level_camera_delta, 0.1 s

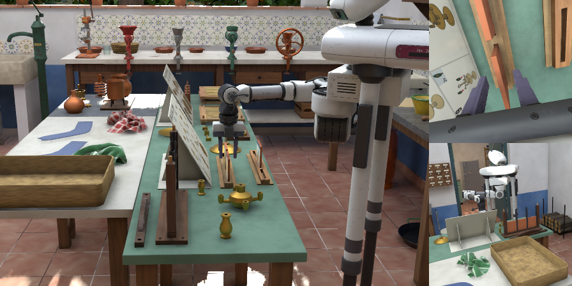R 53 586 1866, 0 100 0, 100 0 4, 40. Base. Camera 690, 0 28 96, 100 -1 0

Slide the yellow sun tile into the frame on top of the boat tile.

R500504500500500500460 B500500500
